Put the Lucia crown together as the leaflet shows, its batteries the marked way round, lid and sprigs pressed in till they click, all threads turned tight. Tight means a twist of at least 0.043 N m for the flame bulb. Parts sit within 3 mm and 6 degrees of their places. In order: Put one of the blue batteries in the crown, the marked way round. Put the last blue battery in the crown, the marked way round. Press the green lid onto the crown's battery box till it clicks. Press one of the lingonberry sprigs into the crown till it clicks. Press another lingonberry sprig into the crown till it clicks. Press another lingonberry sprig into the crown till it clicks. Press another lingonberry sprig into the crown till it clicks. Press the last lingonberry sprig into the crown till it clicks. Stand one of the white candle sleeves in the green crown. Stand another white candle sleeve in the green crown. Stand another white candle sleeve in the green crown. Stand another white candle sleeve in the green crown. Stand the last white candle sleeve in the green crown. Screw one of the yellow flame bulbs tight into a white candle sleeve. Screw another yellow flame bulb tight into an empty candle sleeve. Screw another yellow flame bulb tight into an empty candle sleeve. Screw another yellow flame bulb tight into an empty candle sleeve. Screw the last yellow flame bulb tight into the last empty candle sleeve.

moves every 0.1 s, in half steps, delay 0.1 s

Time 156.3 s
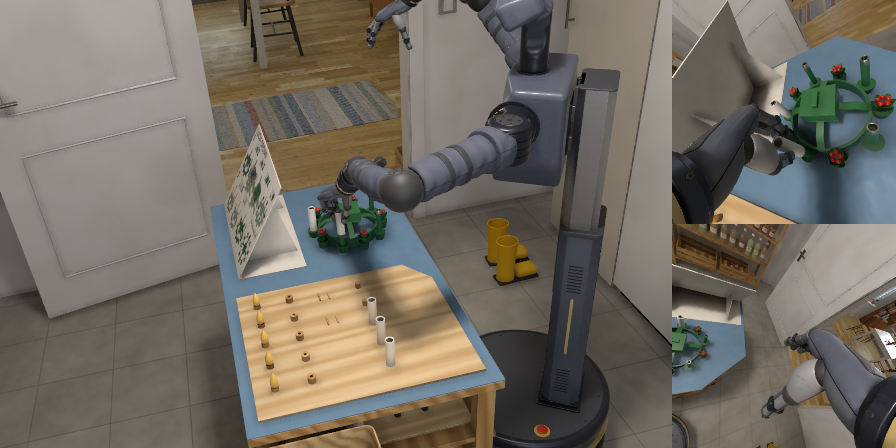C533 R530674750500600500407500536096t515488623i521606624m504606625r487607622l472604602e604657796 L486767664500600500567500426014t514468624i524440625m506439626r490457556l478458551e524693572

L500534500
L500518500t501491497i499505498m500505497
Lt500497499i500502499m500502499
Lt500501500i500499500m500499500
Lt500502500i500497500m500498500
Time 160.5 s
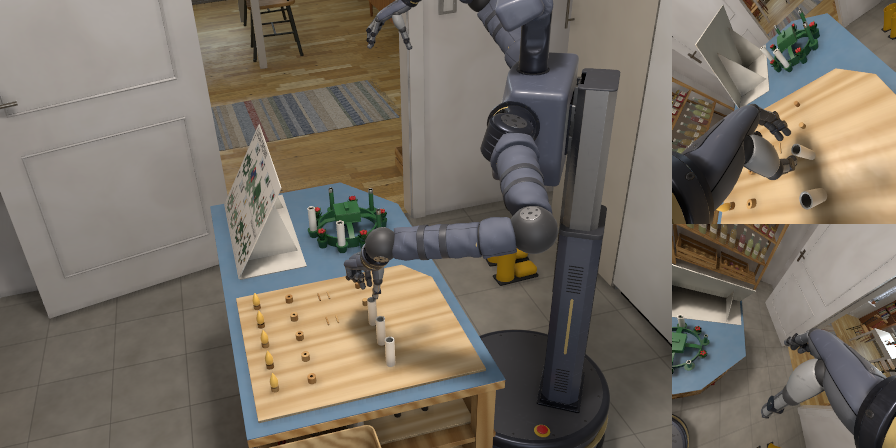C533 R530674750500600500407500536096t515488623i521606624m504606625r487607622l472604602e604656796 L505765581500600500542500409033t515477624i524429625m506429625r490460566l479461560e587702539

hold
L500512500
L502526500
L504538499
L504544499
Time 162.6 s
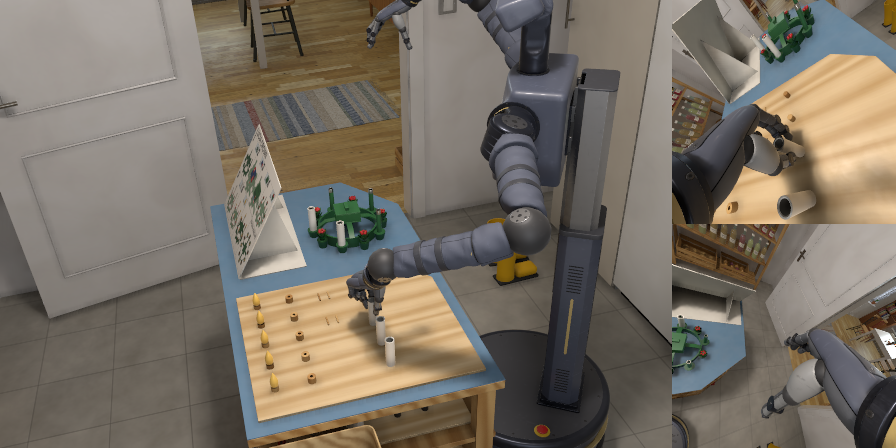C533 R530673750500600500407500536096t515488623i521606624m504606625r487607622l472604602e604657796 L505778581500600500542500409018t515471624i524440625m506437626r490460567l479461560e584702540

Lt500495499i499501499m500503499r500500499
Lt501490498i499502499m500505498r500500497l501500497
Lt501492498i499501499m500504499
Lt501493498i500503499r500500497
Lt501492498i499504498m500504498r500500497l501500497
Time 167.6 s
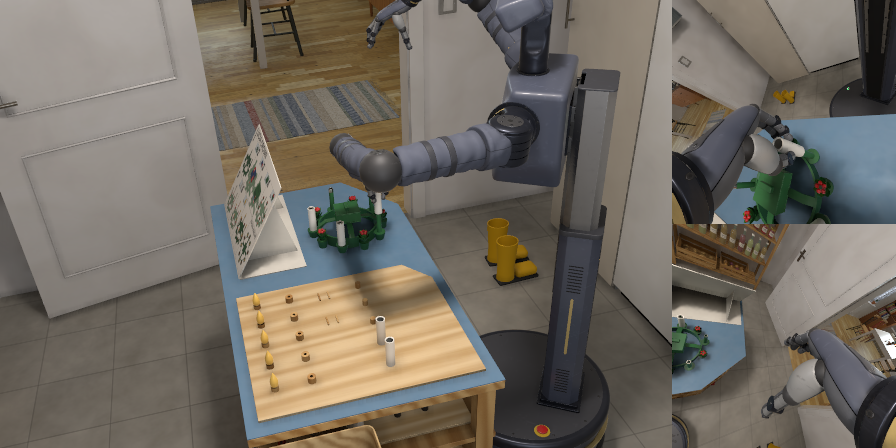C533 R530674750500600500407500536096t515488623i521606624m504606625r487607622l472604602e604657796 L514758677500600500431500428014t515469624i523441625m506439625r490457556l478458551e515690589

hold
L500512500
L500528500
L500544500e496514509
L500552500
L502554500
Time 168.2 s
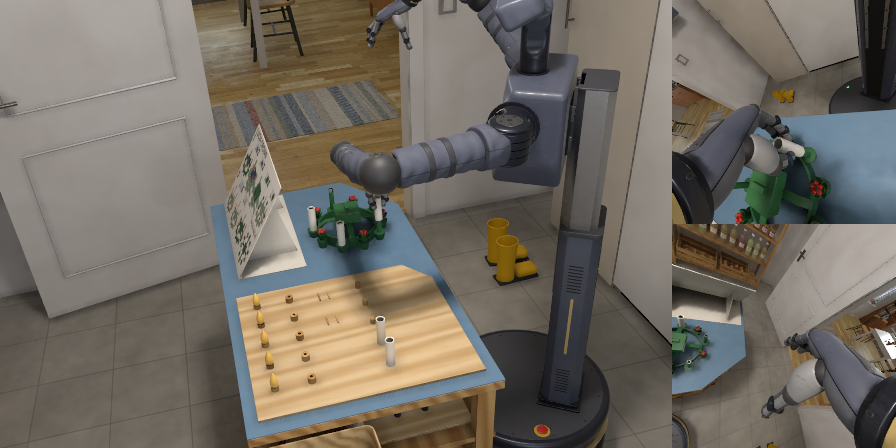C533 R530673750500600500407500536096t515488623i521606624m504606625r487607622l472604602e604657796 L514765677501600500431500428014t515469624i523441625m506439625r490457556l478458551e514692590

L502552500
L500534500
L500516500t501493498i500503499m500503499
Lt500498500i500501500m500501500
Lt500501500i500499500m500499500
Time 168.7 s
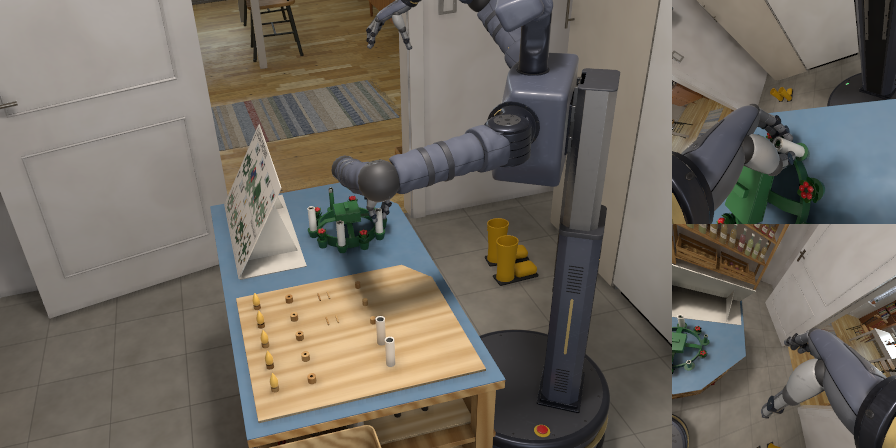C533 R530674750500600500407500536096t515488623i521606624m504606625r487607622l472604602e604657796 L514774677500600500431500428014t515469624i524441625m506439625r490457556l478458551e513697592

Lt500502500i500498500m500498500
Lt500503500i500496500m500497500
Lt500504500i500495500m500496500
Lt500505500i500493500m500493500r500500503l500501504
Li500494500r500501503l500501503
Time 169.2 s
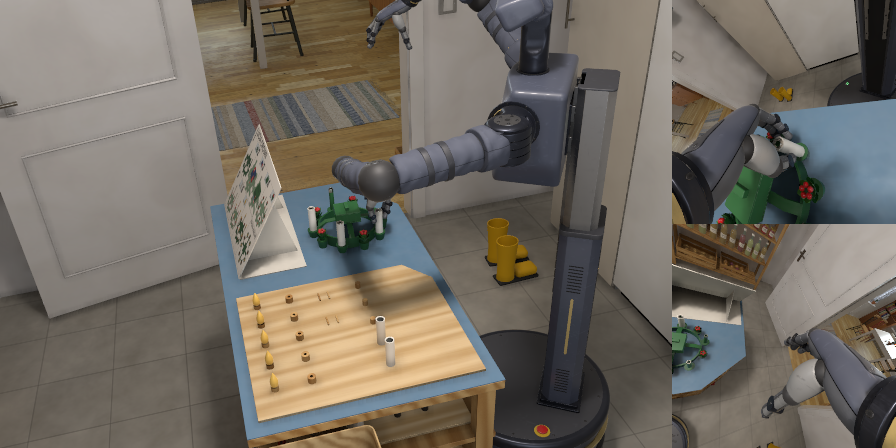C533 R530674750500600500407500536096t515488623i521606624m504606625r487607622l472604602e604657796 L514774677500600500431500428025t514474624i524435625m506434625r490457556l478459551e513697592

Lr500502507l501502506
Lm501499500r500501503l500501503
hold
Lr500500502l500500502
Lt501500500
hold
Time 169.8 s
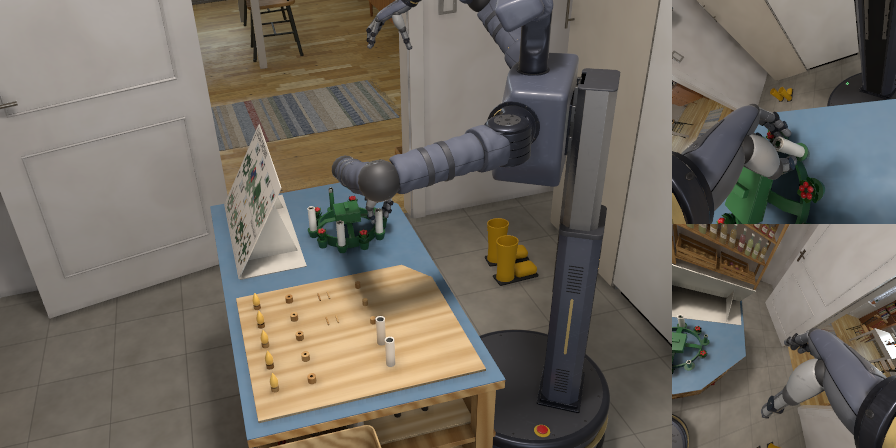C533 R530674750500600500407500536096t515488623i521606624m504606625r487607622l472604602e604657796 L514774677500600500431500428031t514476624i524431625m507430625r490459562l478460557e513697592

Lr500500502l501500502
L500498500r500500502
L500482500
L500464498t500501500i500499500m500499500r500501501
L499446488r500501501e506470480
L500440471500496500500i500499500e515464466
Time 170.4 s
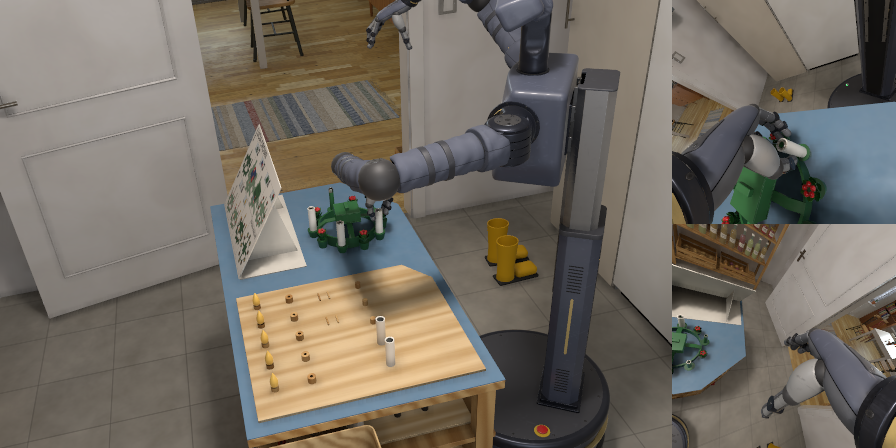C533 R530674750500600500407500536096t515488623i521606624m504606625r487607622l472604602e604657796 L514769677500600500431500428032t515477624i524430625m507430625r490460566l479460559e514694589

L498450435500490500500e534474431
L496468398500484500500e556488402
L496482376500480500500e575496392
L496488370500478500500e589504391
L496490370500476498500e598508403
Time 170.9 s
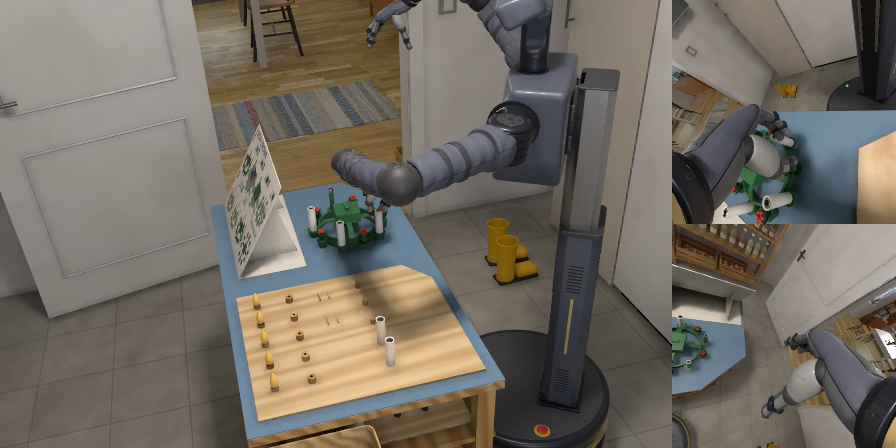C533 R530674750500600500407500536096t515488623i521606624m504606625r487607622l472604602e604657796 L513759653500600501441500419033t515477624i524430625m507429625r490460566l479460559e531691564

L495494372498472498500
L495496372498470500500
L495496372500470500500
L494498370500470498500
L494500370498472498500
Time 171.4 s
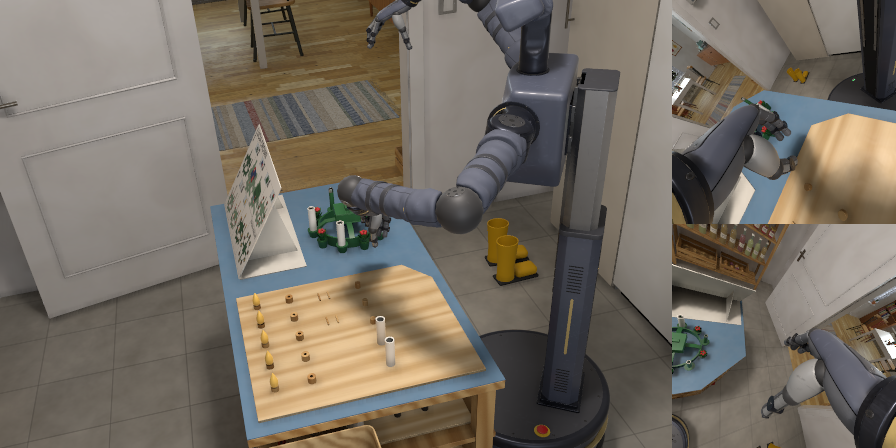C533 R530674750500600500407500536096t515488623i521606624m504606625r487607622l472604602e604657796 L512757622500600501462501407033t515477624i524430625m507429625r490460566l479460559e555694547

L494502370498472498500
L492504371498472500500e578514481
L492506371498474500500e563516488
L495506372498478498500e548514494
Re496504501 L494508389498482498500
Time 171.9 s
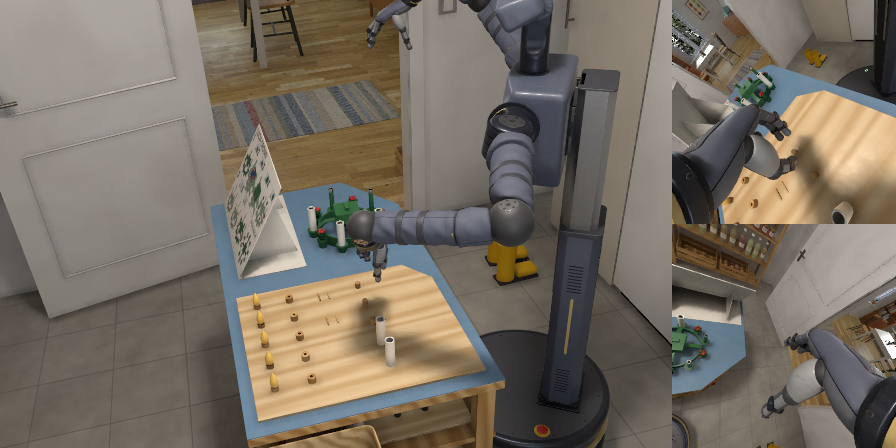C533 R530673750500600500407500536096t515488623i521606624m504606625r487607622l472604602e604657796 L510758586500600501488501401033t515477624i524430625m507429625r490460566l479460559e577698540

L495512409498488500500
L496514435498492500500
L497516458498494500500
L497518478
L499518494
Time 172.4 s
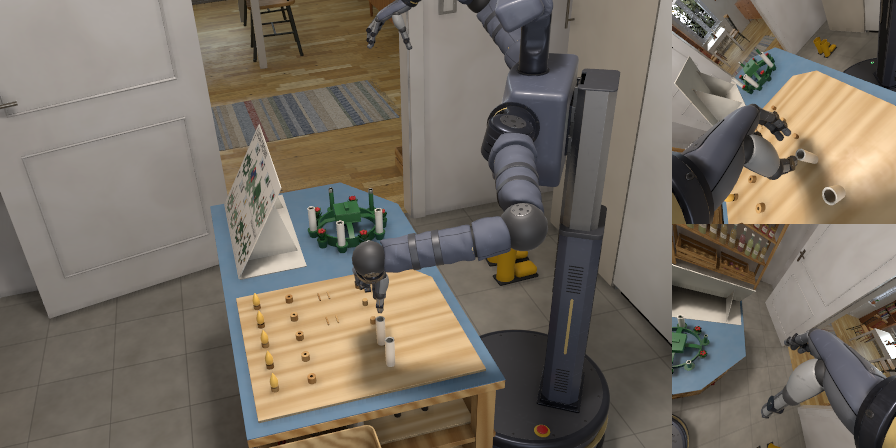C533 R530673750500600500407500536096t515488623i521606624m504606625r487607622l472604602e604657796 L509762563500600500500500400033t515477624i524430625m507429625r490460566l479460559e582699540

L500516500
L500510500
L500504500
hold
L500500502
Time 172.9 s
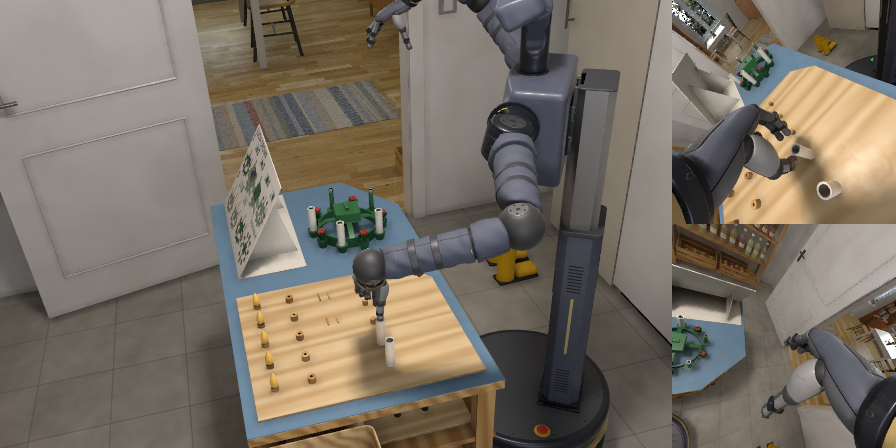C533 R530673750500600500407500536096t515488623i521606624m504606625r487607622l472604602e604657796 L509765563500600500500500400033t515477624i524430625m507429625r490460566l479460559e581699540

hold
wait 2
L500512500
L502528500502500500500
L502538500
L500542500
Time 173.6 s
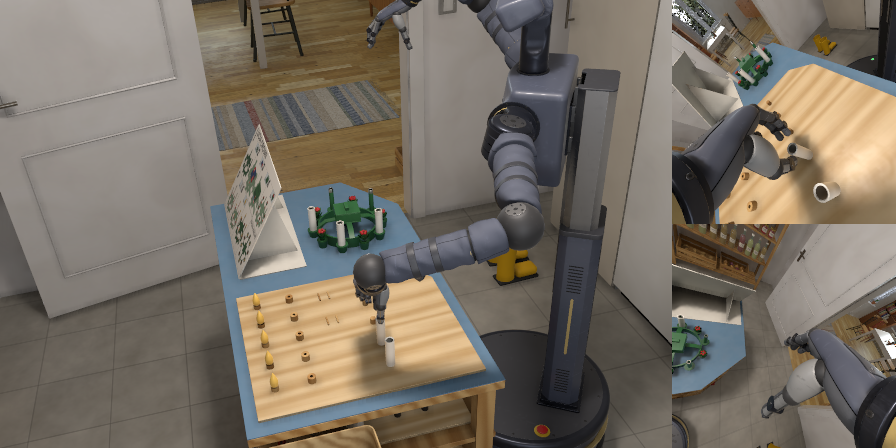C533 R530673750500600500407500536096t515488623i521606624m504606625r487607622l472604602e604657796 L509770563500600501500501400033t515477624i524430625m507429625r490460566l479460559e580699540

L500542500
L502538500t500497500i500502500m500502500
L500524502t500495499m500502499
L500512500t500498500m500502500
Lt500496500i500501500m500502500
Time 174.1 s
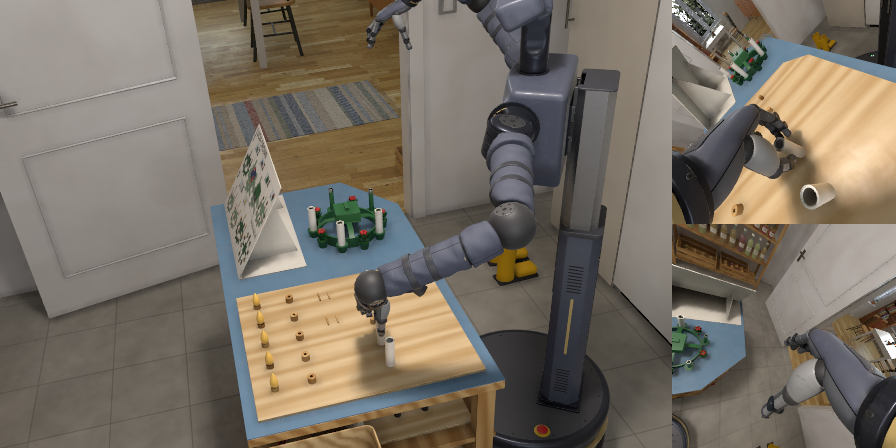C533 R530673750500600500407500536096t515488623i521606624m504606625r487607622l472604602e604657796 L509778563500600501500501400028t515474624i524431625m507431625r490460566l479460559e577699540

Lt500502500i500499500m500499500
Lt500496499i500502499m500502499r500500499l500500499
Lt500498500i500503500m500503500r500499500l500501500
Li500504500m500504500
Lt500498501m500504501r500500501
Lt500497500i500504500m500504500
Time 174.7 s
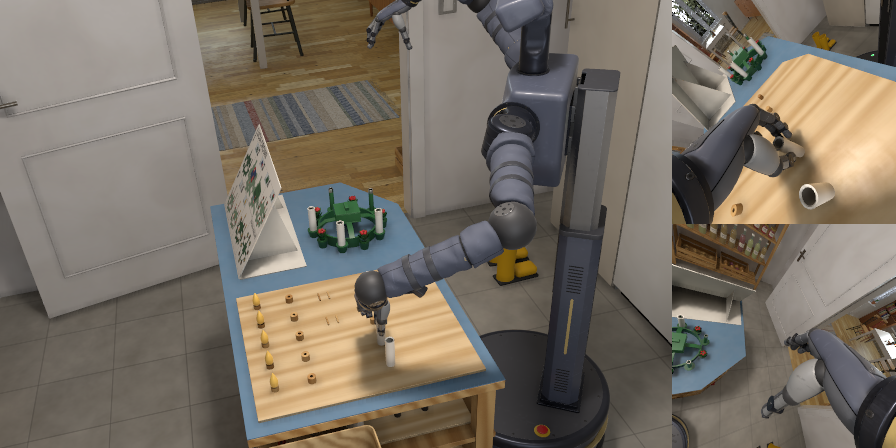C533 R530673750500600500407500536096t515488623i521606624m504606625r487607622l472604602e604657796 L509778563500600501500501400022t515471624i524435625m507435625r490459566l479461559e577699540

Lt500496500i500504500m500505500
Lt500496500m500505500
Lt500501500i500504500m499500500
Li500504501m500499500
Lt500498499i500501500m500502499
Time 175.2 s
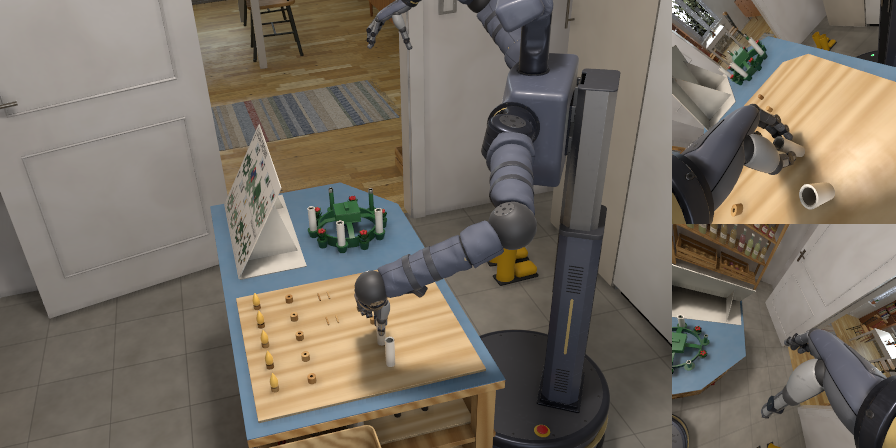C533 R530673750500600500407500536096t515488623i521606624m504606625r487607622l472604602e604657796 L509778563500600501500501400017t515470625i524439625m506438626r490460566l479461560e577699540

Lt500491498m500505499r500500499
Lt501488497i499501498m500506498r500500497l501500497
Lt501488497i499503498
Li499505498m500506497r500500497
Lr500500497l501500497
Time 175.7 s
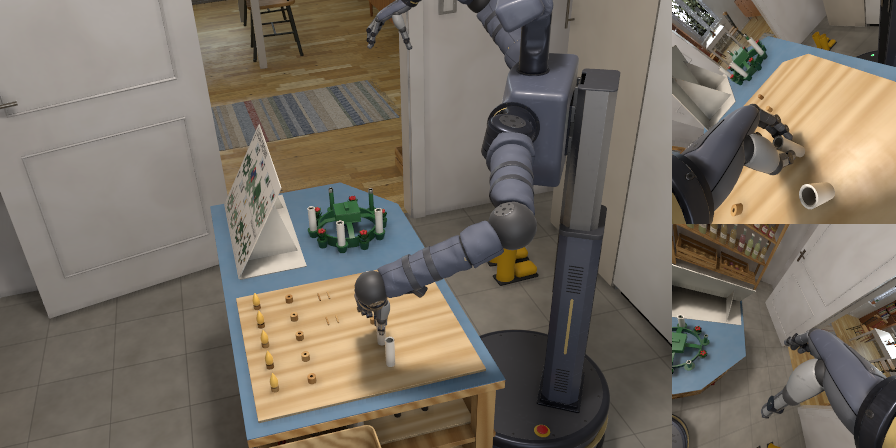C533 R530673750500600500407500536096t515488623i521606624m504606625r487607622l472604602e604657796 L509778563500600501500501400014t516468624i524439625m507439626r490460564l479461557e577699540

Lr500500497
Lr500500497
Lt500489497m499506498r500500497l500500498
L500494502
L500484502t500488497r500499497l500499498
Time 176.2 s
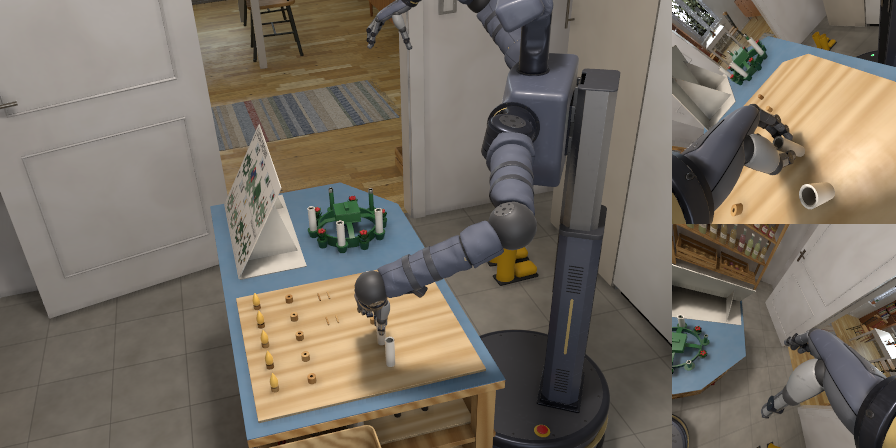C533 R530673750500600500407500536096t515488623i521606624m504606625r487607622l472604602e604657796 L509778563500600501500501400014t516468624i524439625m506439625r491460559l479461553e577699540

L502466500m500507498
L501450506m500507497r499499498
L500438527500502500500i499505499r499499499l500499499
L501432551m500508497
L499436582500502498500t500487496r500499499
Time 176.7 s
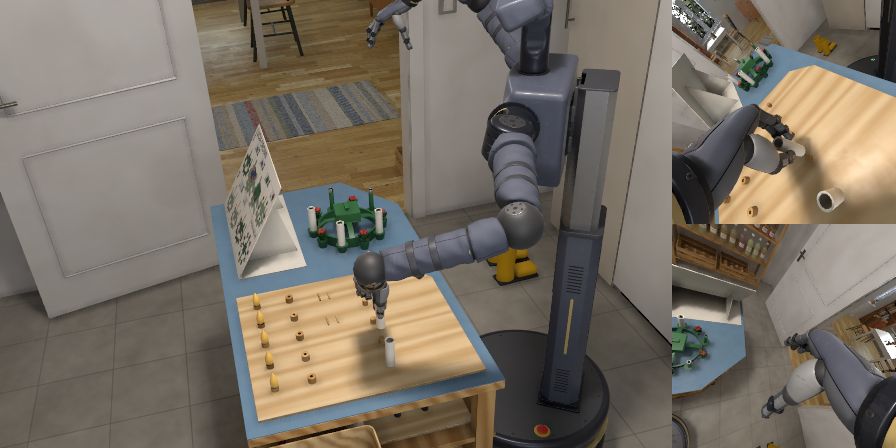C533 R530673750500600500407500536096t515488623i521606624m504606625r487607622l472604602e604657796 L509766567500600501499501400014t515468624i524439625m506439625r490459557l479460552e580699540

L501444606500504498500
L500454621500506500500i499506498r500498499l500499499
L500464625
L500472625502504500500t501486496m499508496
L500476625502506500500
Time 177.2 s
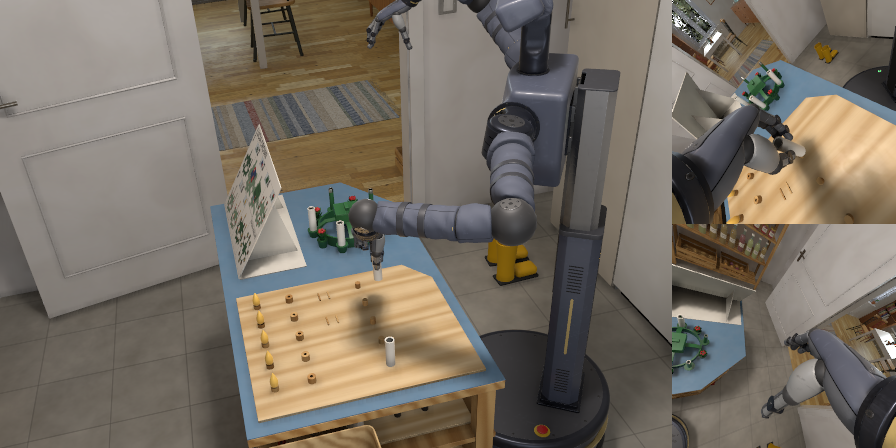C533 R530673750500600500407500536096t515488623i521606624m504606625r487607622l472604602e604657796 L509752600500600500495500400014t515468624i524440625m506439626r490457556l478459551e574696541

L499480627502506500500
L499482627500506500500
L501486629500506502500
L501488629502506502500
Re500498500 L501490627502506500500e404478556
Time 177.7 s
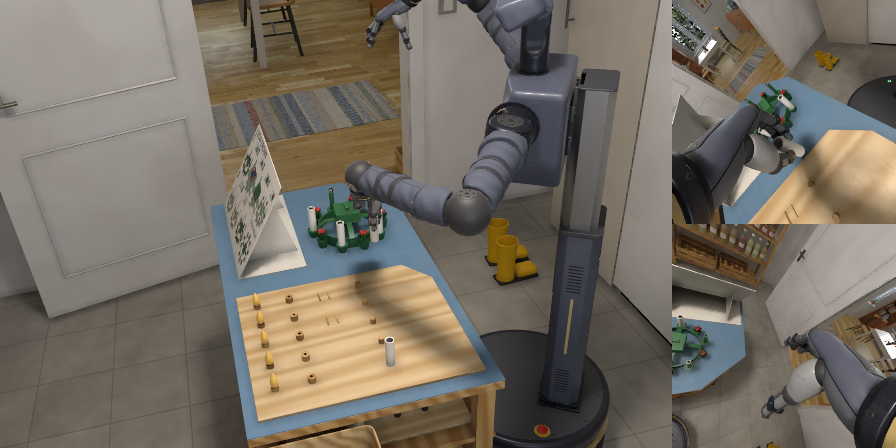C533 R530674750500600500407500536096t515488623i521606624m504606625r487607622l472604602e604657796 L510748632500600500489500401013t516468624i524440625m505439625r490457556l478459551e556693546

L499490627502504500500e400470569
L497492628500504502500
L499496629500506502500
L499498629502506502500
L499500629e423484607
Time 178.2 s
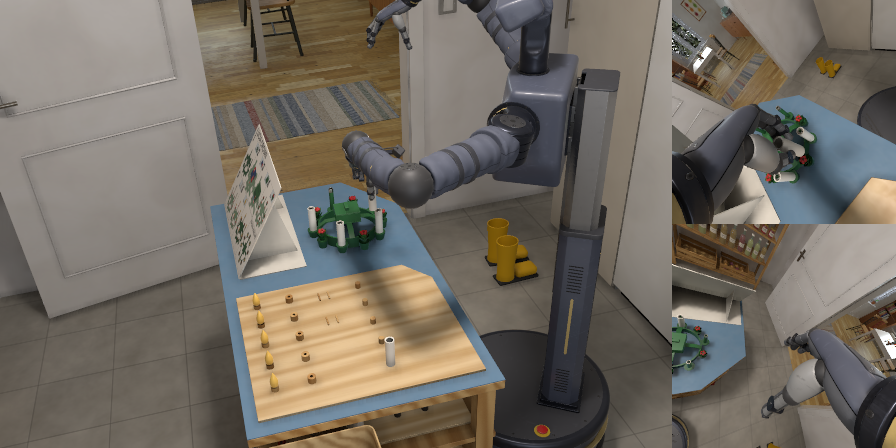C533 R530674750500600500407500536096t515488623i521606624m504606625r487607622l472604602e604657796 L510746670501600500483500401013t516468624i524440625m505439625r490457556l478459551e525687572

L497500629502504502500e432482613
L497502626e443488617
L497506611500502500500t500486496e458494607
L499508590500502500500e472500586
L497512564e483502563
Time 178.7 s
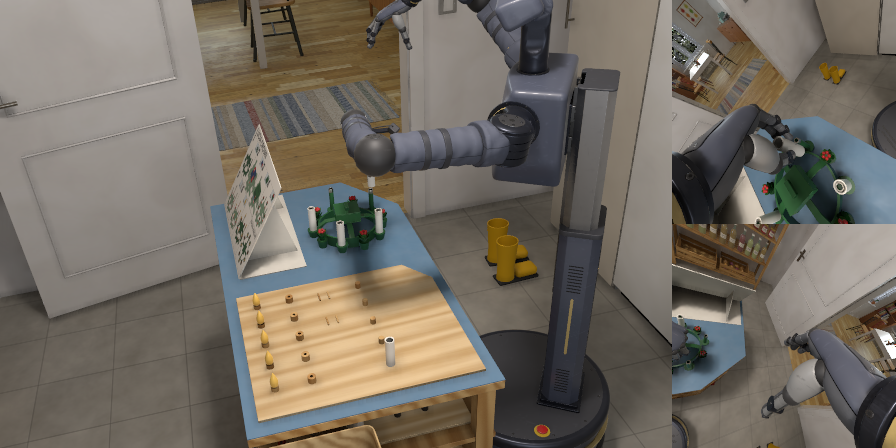C533 R530674750500600500407500536096t515488623i521606624m504606625r487607622l472604602e604657796 L510747702501600499480500402013t515468624i524440625m505439625r490457556l478459551e511684601

L497514542502500502500
L498516521
L499518506
L498516498
L498512498
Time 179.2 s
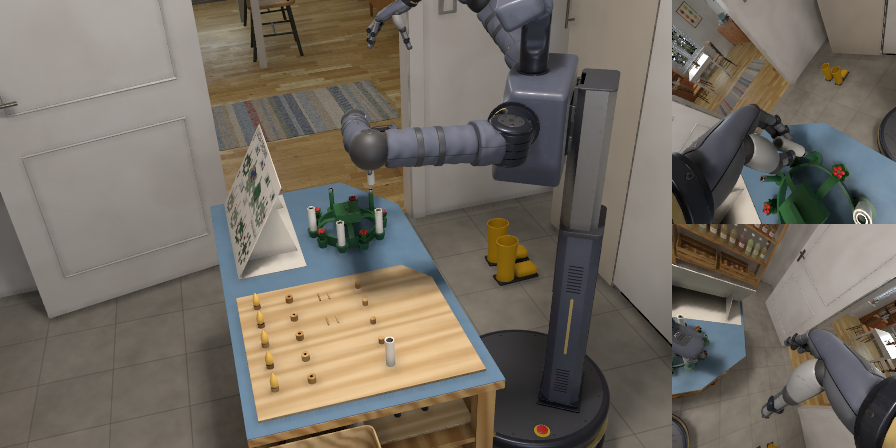C533 R530673750500600500407500536096t515488623i521606624m504606625r487607622l472604602e604657796 L510752708501600500480500402013t515468624i524440625m505439625r490457556l478459551e509686607

hold
hold
hold
L500508500500500502500
L498516500
L498514500t499486496
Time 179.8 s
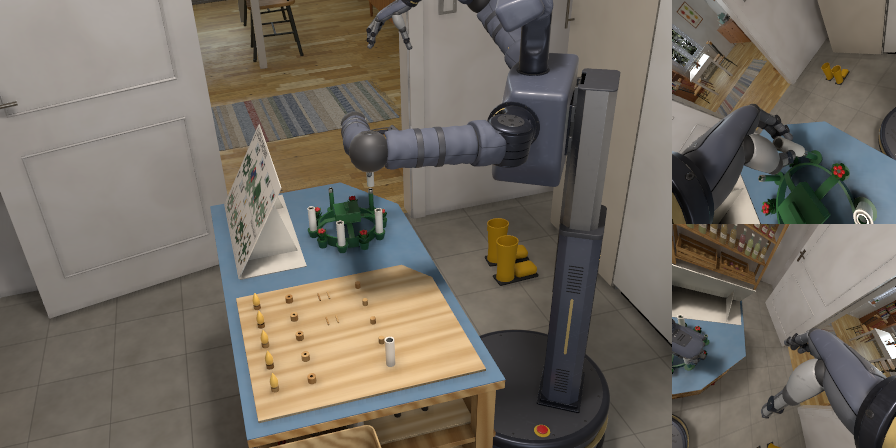C533 R530673750500600500407500536096t515488623i521606624m504606625r487607622l472604602e604657796 L510754708500600501480501402013t515468624i524440625m505439625r490457556l478459551e509687607

L498508500
L500508500
L502510500
L502512500
L500512500
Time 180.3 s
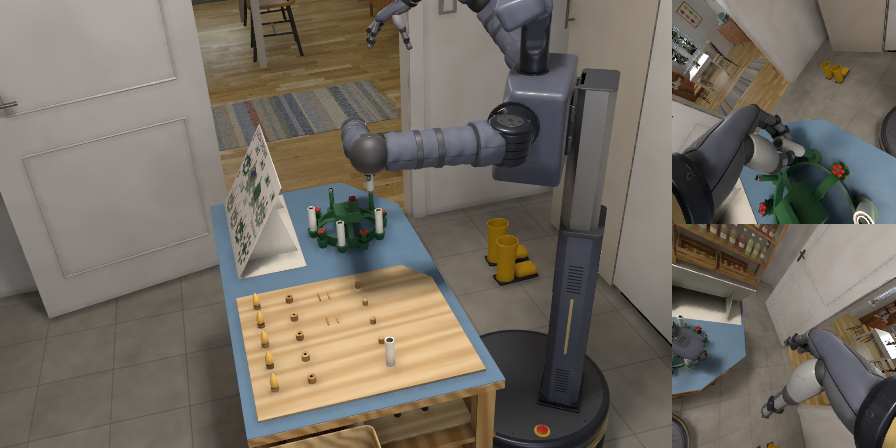C533 R530674750500600500407500536096t515488623i521606624m504606625r487607622l472604602e604657796 L510757708500600501480501402013t514468624i524440625m505439625r490457556l478459551e509689608

hold
hold
hold
L500512500
L500528500
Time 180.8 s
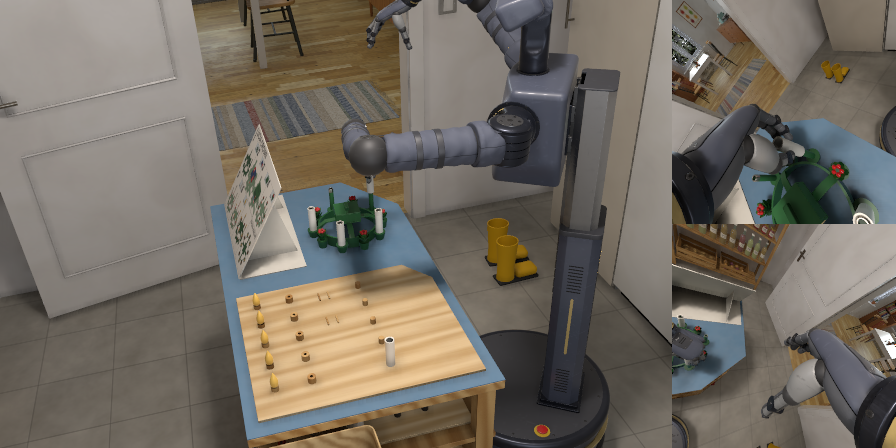C533 R530674750500600500407500536096t515488623i521606624m504606625r487607622l472604602e604657796 L509758708500600501480501402013t514468624i524440625m505439625r490457556l478459551e509689608

L500544500498500500500e498518509
L500552500e498520511
L500556500e499526513
L500552500e500528508
L500534498e500516502
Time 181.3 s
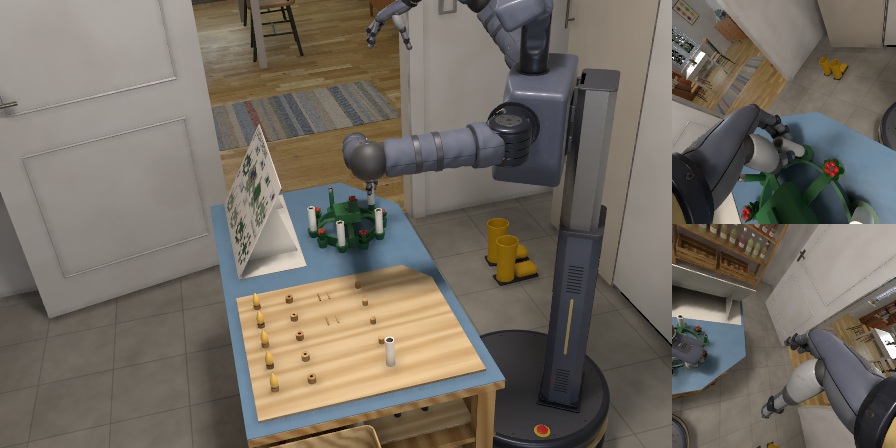C533 R530673750500600500407500536096t515488623i521606624m504606625r487607622l472604602e604657796 L510771708500600500480500402013t514468624i524440625m505439625r490457556l478459551e509696611

L500518498t500490497i499505498m500506498e500508502
Lt500497499i500502499m500502499
Lt500501500i500499500m500499500
Lt500502500i500497500m500498500
Lt500503500i500496500m500497500
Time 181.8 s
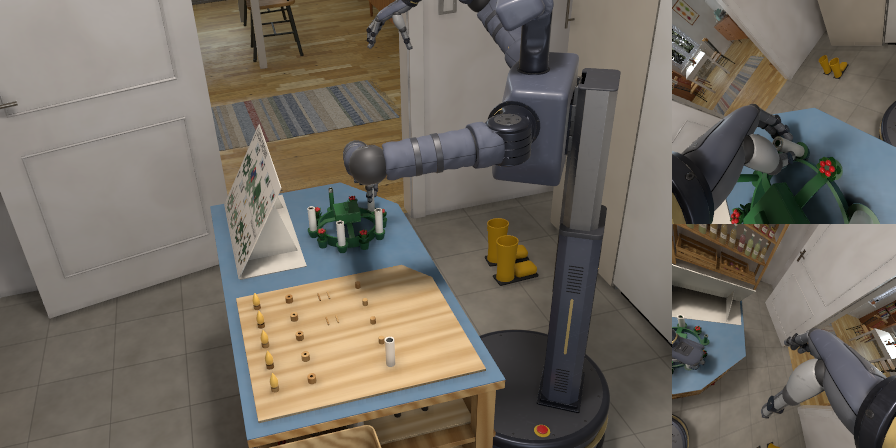C533 R530673750500600500407500536096t515488623i521606624m504606625r487607622l472604602e604657796 L509774708499600500480500402016t514470625i524439625m506438625r490457556l478459551e509697611

Lt500504500i500495500m500496500
Lt500506500i500493501m500493500r500502504l501502502
Lr500501504l500502505
Lt501503500m501496500r500502507l500501504
Lr500500504l500501506
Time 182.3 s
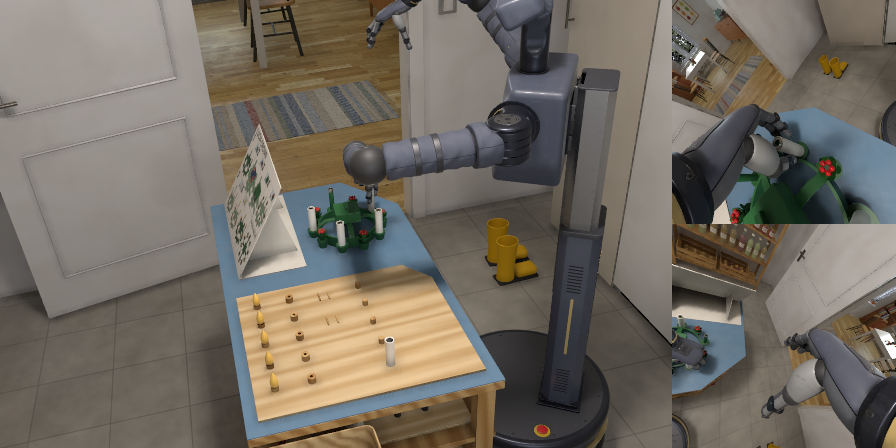C533 R530674750500600500407500536096t515488623i521606624m504606625r487607622l472604602e604657796 L509775708500600500480500402030t514476625i524431626m506431625r490458559l478461554e509697611

Lr500500503
Lr500500502l501500504
Lr500500502
hold
Lr500501502
L500496500
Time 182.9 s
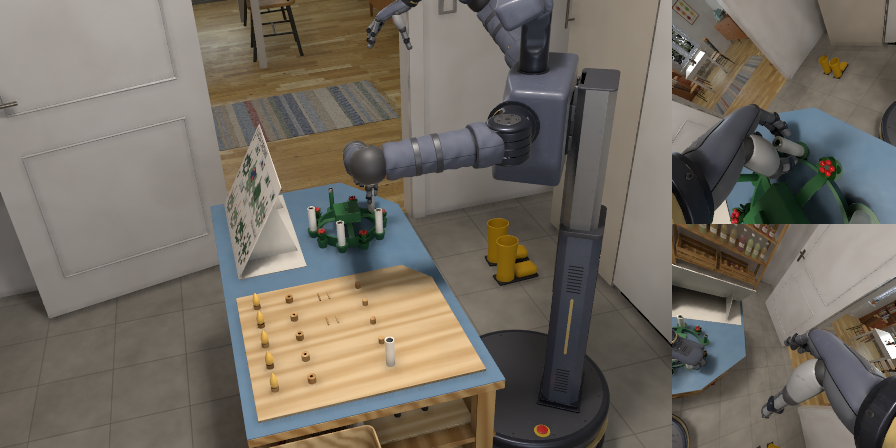C533 R530673750500600500407500536096t515488623i521606624m504606625r487607622l472604602e604657796 L509775708500600500480500402031t515477625i524431626m506430625r490459565l479461559e509697611

L500482500
L500462500t500501500i500499500m500499500
L499444494
L496434480i500499500
L482436445500498500500e513468438
